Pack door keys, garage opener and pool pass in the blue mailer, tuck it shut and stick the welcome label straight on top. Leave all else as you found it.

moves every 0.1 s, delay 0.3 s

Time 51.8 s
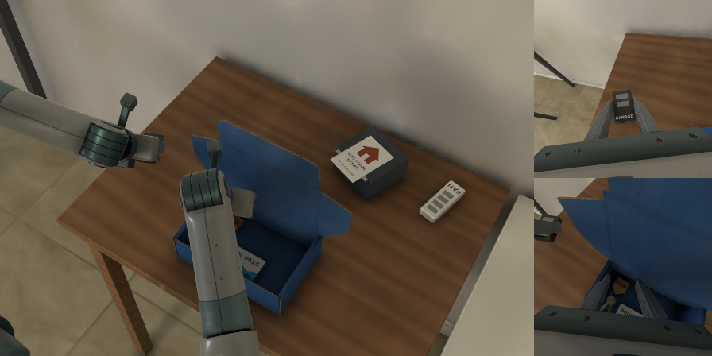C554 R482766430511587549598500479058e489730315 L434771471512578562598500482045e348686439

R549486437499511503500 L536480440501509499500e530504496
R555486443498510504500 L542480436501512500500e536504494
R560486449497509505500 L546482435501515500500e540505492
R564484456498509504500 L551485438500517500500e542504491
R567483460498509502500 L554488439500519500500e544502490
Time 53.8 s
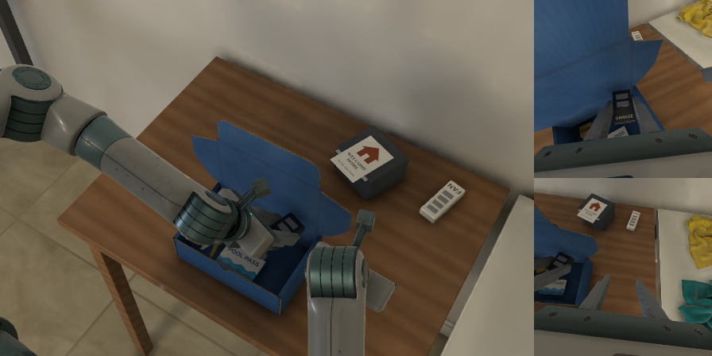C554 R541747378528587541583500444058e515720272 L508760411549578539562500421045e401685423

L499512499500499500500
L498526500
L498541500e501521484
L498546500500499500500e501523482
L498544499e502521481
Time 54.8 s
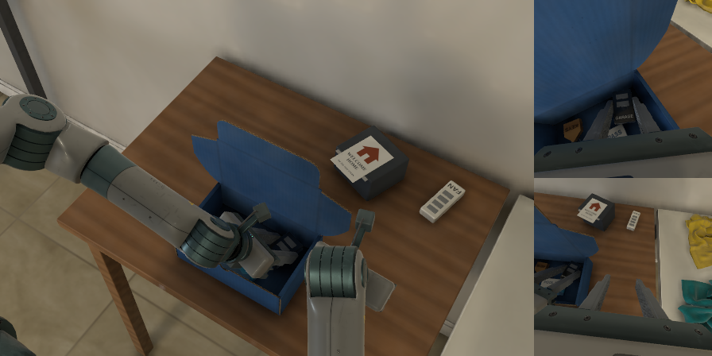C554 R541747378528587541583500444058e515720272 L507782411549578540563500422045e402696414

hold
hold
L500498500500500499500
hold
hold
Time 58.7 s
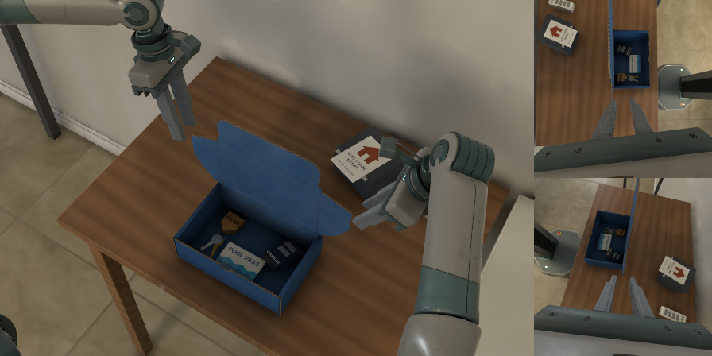C554 R541735403462589525551498586029e542686305 L460727446519597484456494410030e363659448

hold
hold
hold
hold
hold
R498499500
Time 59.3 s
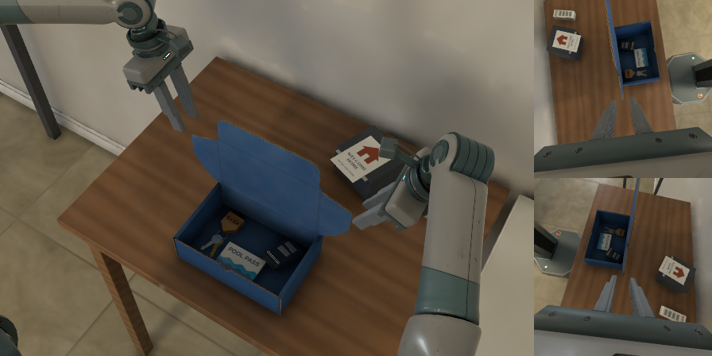C554 R541735403462589525551498586029e542686305 L460729452523597489448502415030e360660448

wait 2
R494510502 L503511498
R489521505 L506523497
R485531507 L508534496
R485533509 L508537496e515517493
R485532509 L508536495
R485530508 L507533495500500499500
R489520505 L504523496
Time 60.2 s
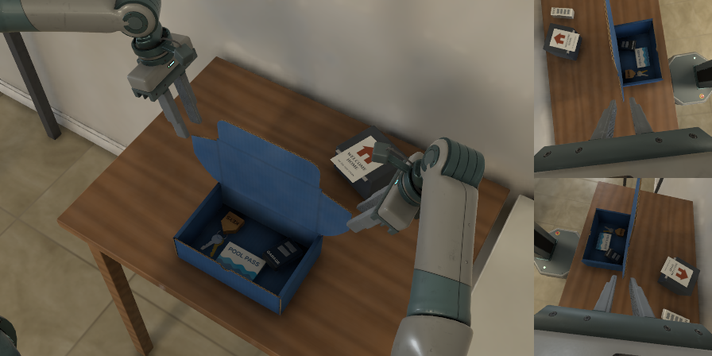C554 R539741405462589525551498586029e540689306 L462735451523597489448502415030e362663447

hold
hold
hold
R499499499500500500471 L499499499500500500470
hold
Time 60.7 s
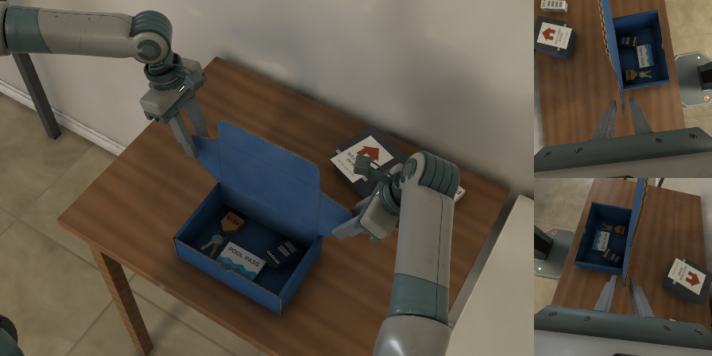C554 R534752408462589525551498586029e536694309 L465747450523597488448502415030e365669445

hold
hold
hold
hold
hold
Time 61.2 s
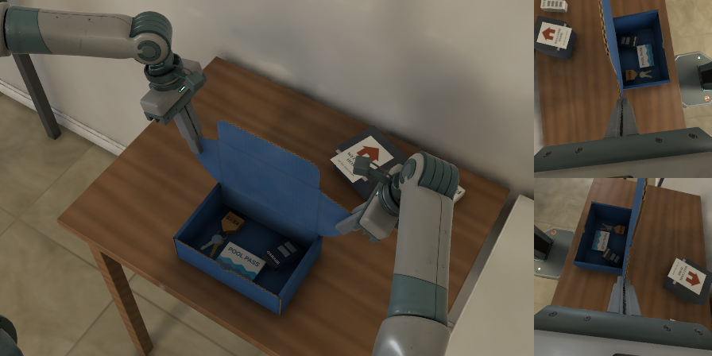C554 R534752408462589525551498586002e536694309 L465747450523597488448502415002e365669445

R497499496501507499500 L497499496501493499500
R494499493503515499500 L495499492502486498500
R491500489504523498500 L493499488503477497500
R488501487506528498500 L492500484504472496500
R485502486507532499500 L492501482504468494500
R483503485508536499500e485525449 L493503480505465493500
R480504486510539499500e477530451 L494504478504461491500
R478506487511541500500e467537456 L496505477504458489500
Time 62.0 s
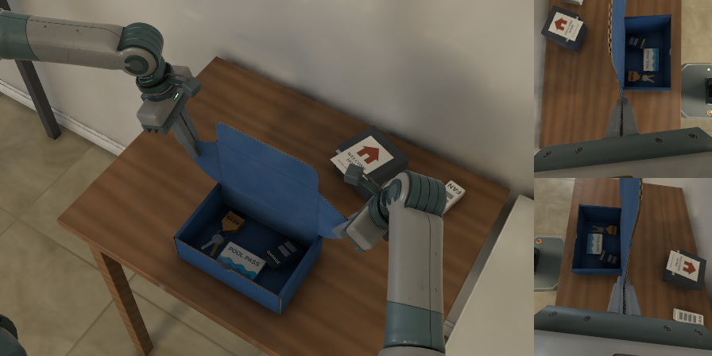C554 R532752405470588536568494573002e536698297 L463747447528596497467506406002e360670445

R476507489513542502500e455544464 L498506475504456488500
R475508492514544503500 L500507475504455486500
R474509495516545504500 L503508476503455484500
R474509497517545505500 L506509477503455483500
R474510501519546507500 L509509478502454480500
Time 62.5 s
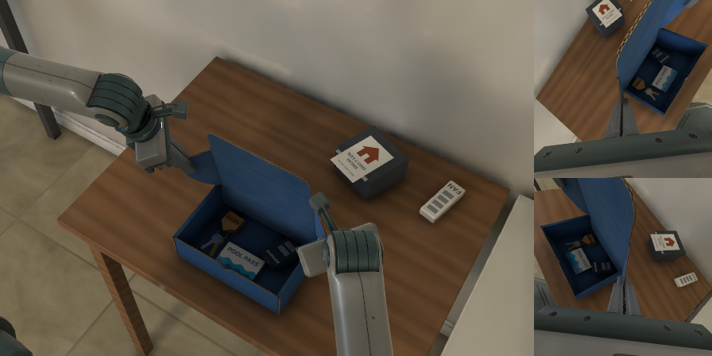C554 R525754400497581558596486525002e527710276 L461749438535591521522514404002e355681441

R475511502521544507500e385552507 L510510479502455478500e526553454
R480512500521533504500e405535497 L506512482506467479500
R487513497520518498500e434517482 L501513486511482483500
R493514495518505493500 L496514490514495488500
R496514494516500490500 L495513492516500491500
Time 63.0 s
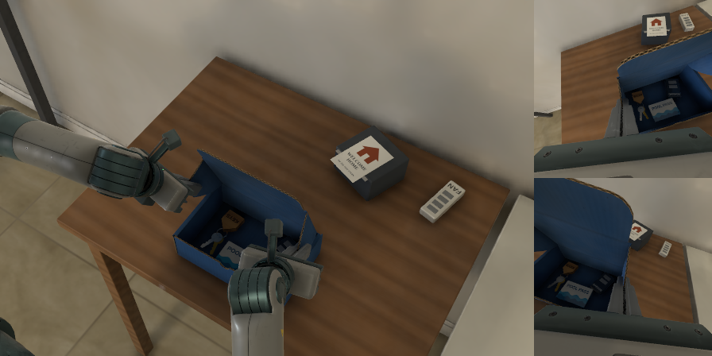C554 R515757399534567566591495458002e489735272 L464753429533581549579504439002e363703426

R498512495513498490500 L495512494515502493500
R497511496511498492500 L495511495513502494500
R498508497508498493500 L496509496510502496500
R498507497506499495500 L497507497508502497514
R498505498504499496500 L498504498505501498500
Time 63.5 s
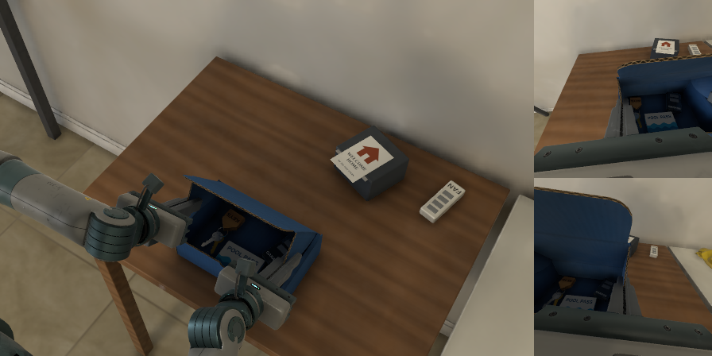C554 R512763397548543576584502446002e466739261 L463759424540561568587498450002e360714416

hold
hold
L498498498
L492492489e499499502
L484483479501501501500
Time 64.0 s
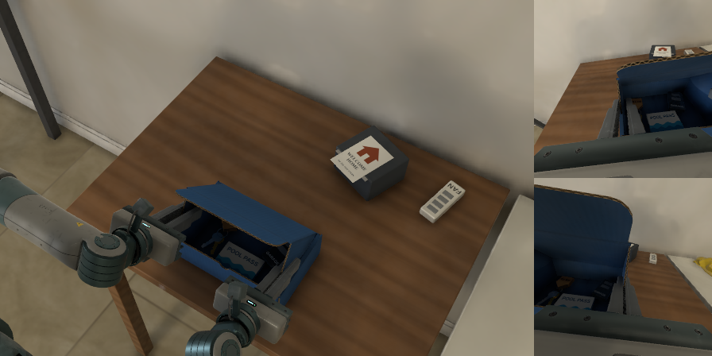C554 R512765397549534580585500447002e460740260 L463761424544553572586499448016e359716414

L471476478501502501500
L461472484501503502540
L462470490497509506540e469482523
L473469490493518512540e474468534
L489467487490526517540e486455544
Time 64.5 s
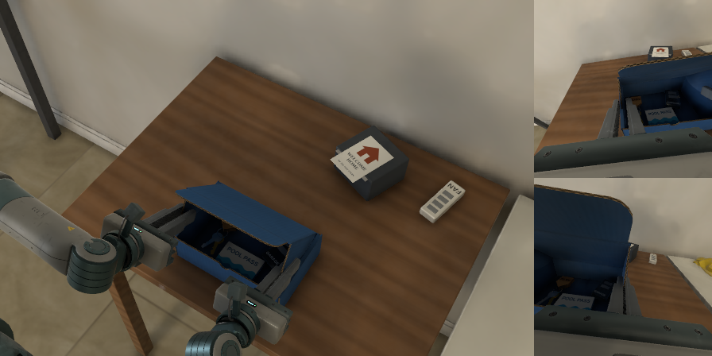C554 R512765397549534580585500447002e460740260 L459757418544553572585500448016e357716414

L503466483488531519532e497447546
L515464482487534519500e508440546
L523461484487535518500e515434545
L532459487487536516500e520429542
L539457490487537514500
